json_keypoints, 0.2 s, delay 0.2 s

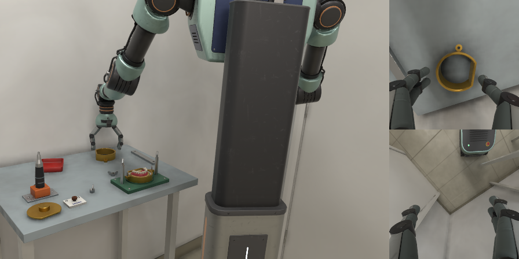R 539 -319 1103, 0 0 -100, 0 100 0, 126, tips 0 -75 146, 12 74 147, -12 74 147. L 527 416 904, -1 -1 -100, -16 99 -1, 91, tips 0 55 146, 12 -54 147, -12 -54 147. Base. Camera -904 309 1380, 95 -18 -26, -17 -98 8
{"right": {"points": [539.2, -319.3, 1222.7, 539.0, -392.4, 1102.7, 538.9, -246.3, 1102.7], "thumb": [0.0, -74.9, 145.6], "index": [11.5, 73.6, 146.7], "middle": [-11.5, 73.6, 146.7]}, "left": {"points": [527.7, 417.3, 1023.8, 518.0, 471.4, 903.5, 536.0, 361.5, 904.2], "thumb": [0.0, 54.9, 145.7], "index": [11.5, -53.5, 146.7], "middle": [-11.5, -53.6, 147.2]}, "base": [0.0, 0.0, 0.000]}

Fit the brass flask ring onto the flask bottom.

{"right": {"points": [538.8, -319.4, 1222.6, 538.6, -392.5, 1102.6, 538.6, -246.4, 1102.6]}, "left": {"points": [527.6, 417.6, 995.5, 517.2, 477.7, 875.3, 537.1, 356.3, 875.8], "thumb": [0.0, 60.6, 145.3], "index": [11.5, -59.4, 146.2], "middle": [-11.5, -59.7, 146.7]}}
